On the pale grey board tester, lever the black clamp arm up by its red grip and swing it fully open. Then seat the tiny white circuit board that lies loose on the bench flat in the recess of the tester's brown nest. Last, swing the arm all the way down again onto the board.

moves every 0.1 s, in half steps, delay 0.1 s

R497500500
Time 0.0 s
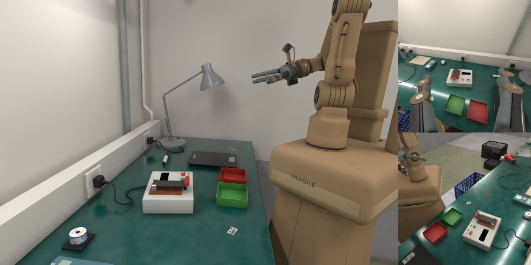C515 R553507455405529487486498599106t500437622i510562623m490562623e596458421

R497506500
R496520501e501518502
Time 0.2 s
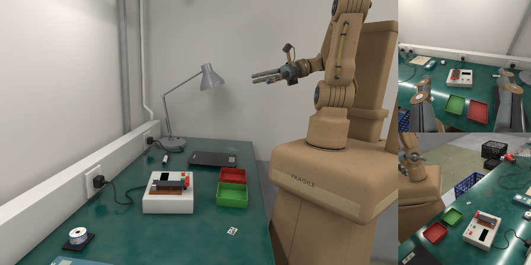C515 R553507455405529487486498599106t500437622i510562623m490562623e595458421

R496532501e500536497
R497534500e499540496
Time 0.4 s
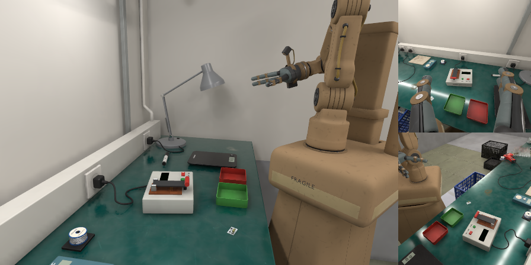C515 R553510455405529487486498599106t500437622i510562623m490562623e596460422

R497526500e499528498
Re500512500
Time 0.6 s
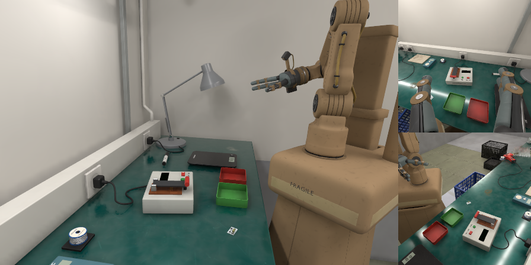C515 R553514455405529487486498599106t500437622i510562623m490562623e596464421

hold
hold
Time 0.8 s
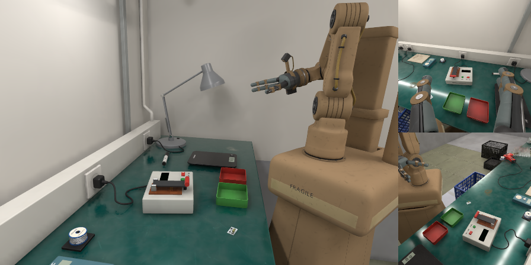C515 R553515455405529487486498599106t500437622i510562623m490562623e595466421

hold
hold
hold
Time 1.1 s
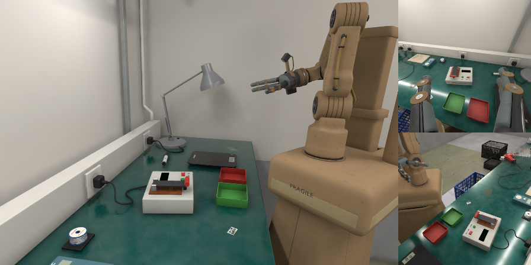C515 R553515455405529487486498599106t500437622i510562623m490562623e596466421

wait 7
R497502500
R495506497498494494500t500506500i500494500m500494500
R491510492495486491500t500512500i500489500m500489500
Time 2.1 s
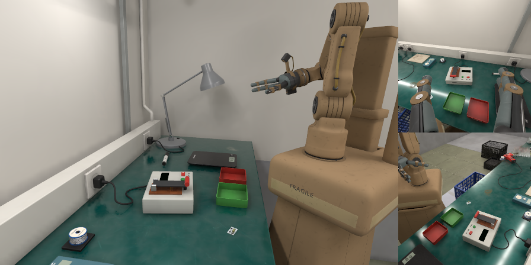C515 R553515455405529487486499599106t500437622i510562623m490562623e596466421

R487514487494478487500i500489500m500489500
R483518486493472482500t500510499i500490499m500490499
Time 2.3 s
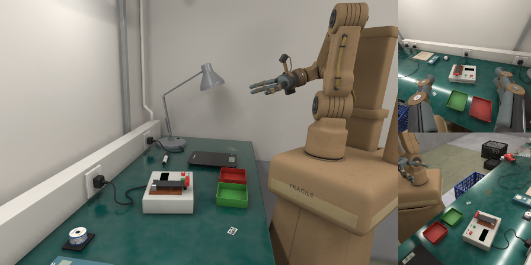C515 R552516454408533480479501598096t500444623i510555624m490555624e596466423

R483516488498472478500t500507499i500490499m500490499
R485514494502474477500t500506500i500489496m500489496
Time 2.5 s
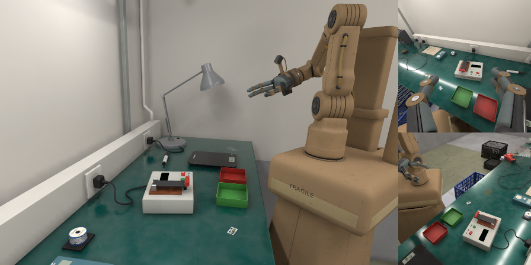C515 R550518452413539469468505595085t500450622i510549623m490549623e597466425

R485514494505476475500t500505500i500488491m500488491
R482514494507476474500t500506497
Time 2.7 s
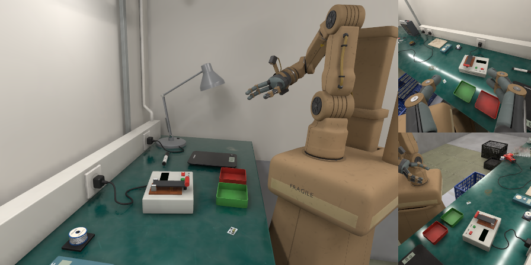C515 R549520451421547461459507591074t500453622i510542622m490542622e596466427

R482516494507478474500t500507495
R481518493508480472500t500508492i500497495m500497495
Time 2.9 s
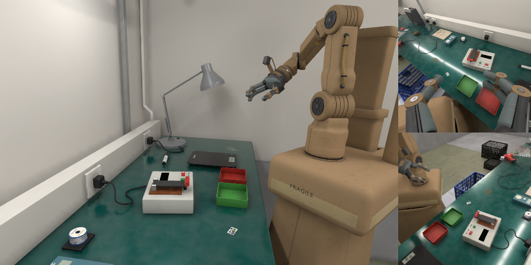C515 R547522450430556455452510587064t500457621i510535616m490535616e596466429

R481518490510480471500t500507492
R481520490510482471500t500504495
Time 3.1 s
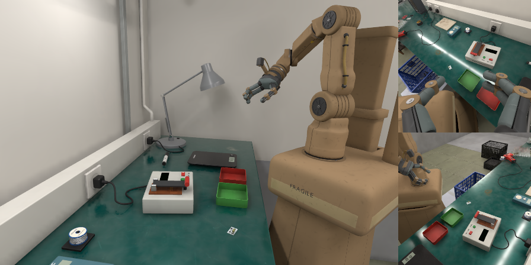C515 R546524449440564452446513583058t500462617i510534613m490534613e595466430

R480522491513486471500t500502497
R478522489515488472500t500502498
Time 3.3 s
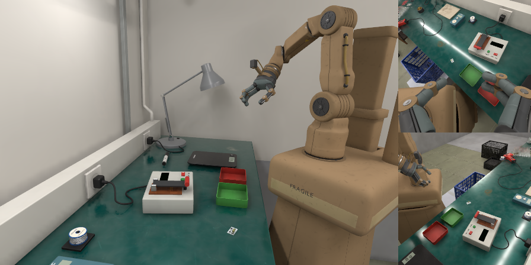C515 R544527448452572451442516580054t500465613i510533612m490533612e594466431

R476522486518490472500t500501502i500497499m500497499
R474524485520492471500t500499501i500500499m500500499
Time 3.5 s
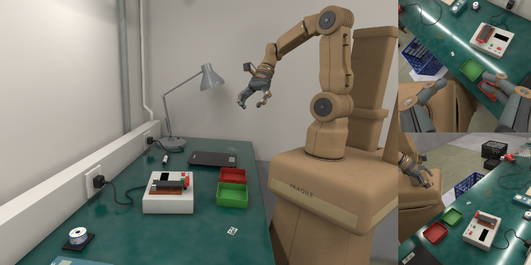C515 R542529447462580454441517579053t500466612i510533612m490533612e592466432

R473528486521494472500t500500499i500501500m500501500
R473530486524496475500t500501497i500501500m500501500
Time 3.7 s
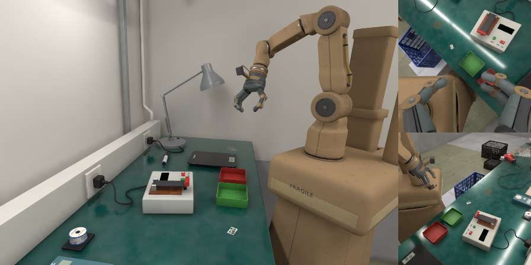C515 R540532445473588460440518578052t500465613i510532611m490532611e590466432

R473530483526500478500
R472532482529502481500
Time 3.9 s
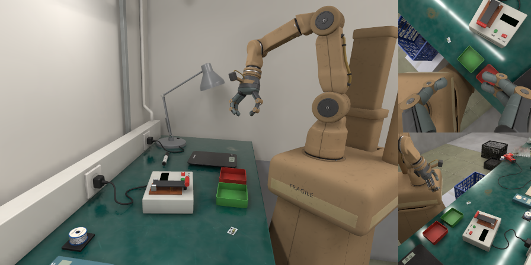C515 R537536444483593468441516579052t500466611i510533611m490533611e588467432

R472534482530504486500
R472534482531506490500
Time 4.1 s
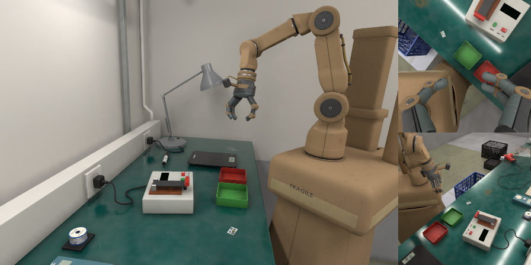C515 R534540442489597479442511581052t500467611i510533611m490533611e586467431

R472534482529508494500
R472534482527510498500
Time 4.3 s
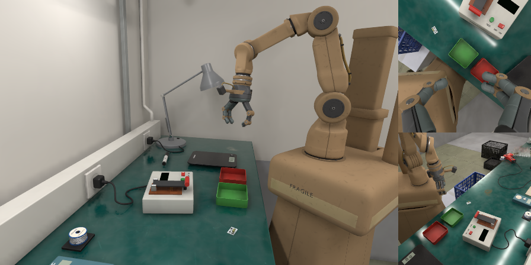C515 R531544440492599491444503583052t500467610i510533611m490533611e583467430

R472534482525510502500
R473534483522510505500
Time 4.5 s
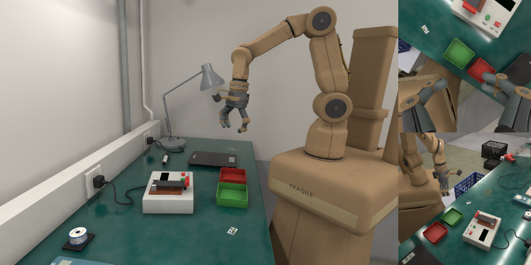C515 R528547439493600502447494585052t500467610i510533611m490533611e580468429

R473534483519512507500
R472534485517512512500
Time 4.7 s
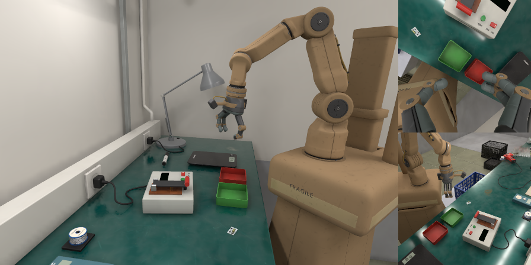C515 R526551437491599511450486586052t500467610i510533611m490533611e578469427

R473536486514512514500
R474536485511514514500
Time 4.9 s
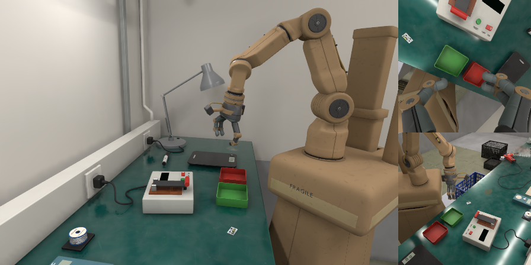C515 R522555435487598518455478587052t500467610i510533611m490533611e575470426

R474534485507514515500
R474534485503514516500
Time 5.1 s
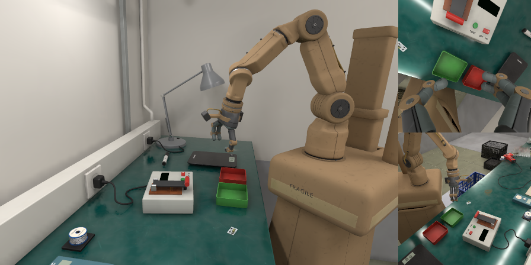C515 R520559434483596523461472588052t500467610i510533611m490533611e572471424

R474536488500516518500
R474536488495518519500
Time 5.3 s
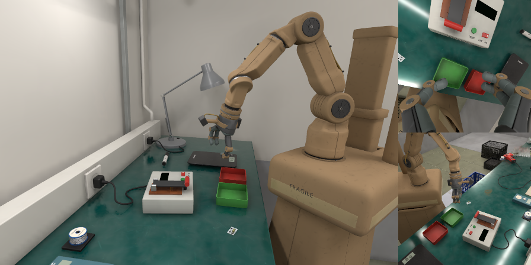C515 R517563432478595524467469589052t500467610i510533611m490533611e569473423

R474536488491518518500
R474536488489520515500
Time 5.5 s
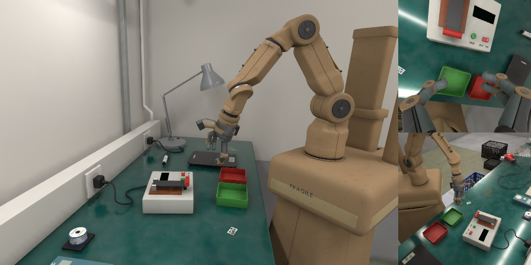C515 R514567431473593524476469592052t500467610i510533611m490533611e566475421

R474534490484522516500
R474534490484520516500
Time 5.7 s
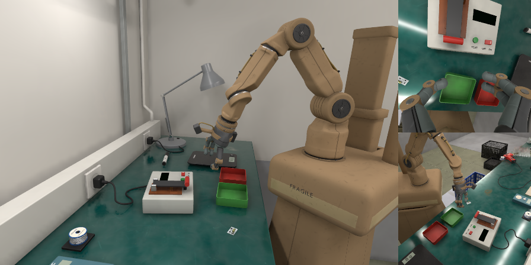C515 R511571429470593522485472595052t500467610i510533611m490533611e563477421

R472538492488516510500
R470540491491510505500
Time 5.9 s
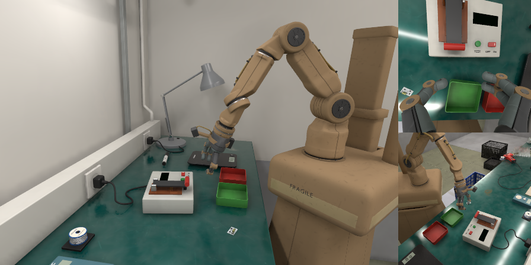C515 R508575428467592519493477597052t500467610i510533611m490533611e560479421

R471538493496506501500
R476532496500502500500
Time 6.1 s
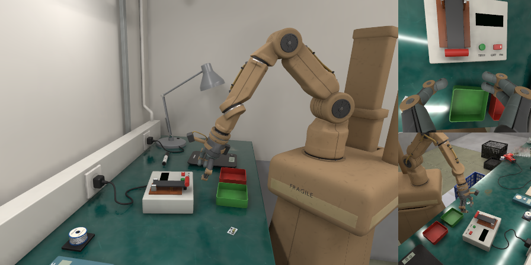C515 R505580427466592518496480598052t500467610i510533611m490533611e556483421

R486518499
hold
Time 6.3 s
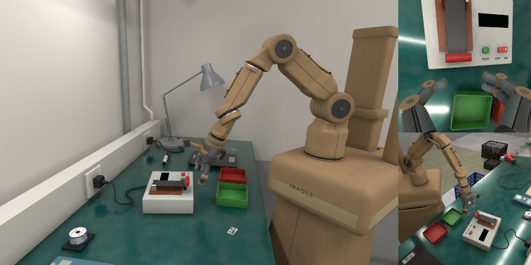C515 R503583427467593518497479598052t500467610i510533611m490533611e553486420

R498500501500500500500
hold
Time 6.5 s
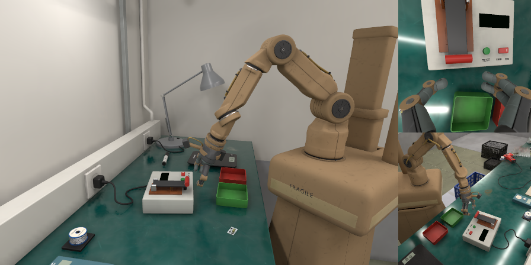C515 R503583427467592518497479598052t500467610i510533611m490533611e552487420

hold
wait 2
R490514500
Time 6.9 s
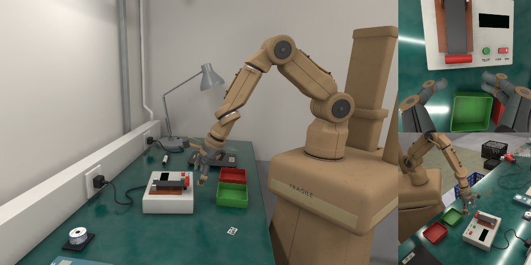C515 R503583427467592518497479598052t500467610i510533611m490533611e552487420

R483528501
R481530502
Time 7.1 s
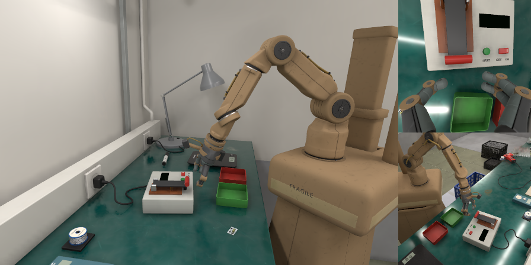C515 R502584427467592518497479598052t500467610i510533611m490533611e551488420

R481524502500498500500
R477514501
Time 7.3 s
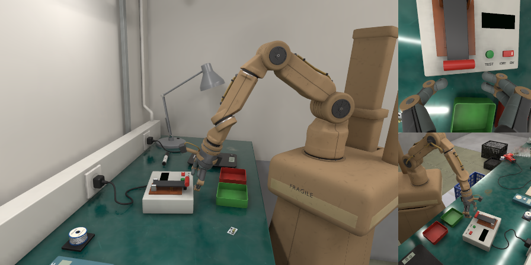C515 R500588427467593518497479598052t500467610i510533611m490533611e549491420

R473504499
R476502499
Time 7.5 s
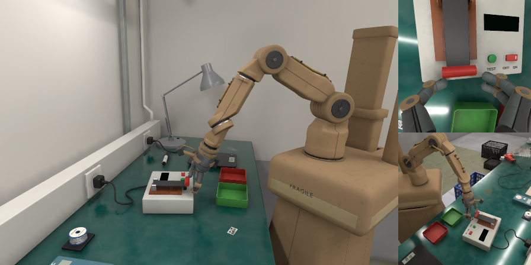C515 R498589427467593518496479598052t500467610i510533611m490533611e547494420

R482500500
R489492499
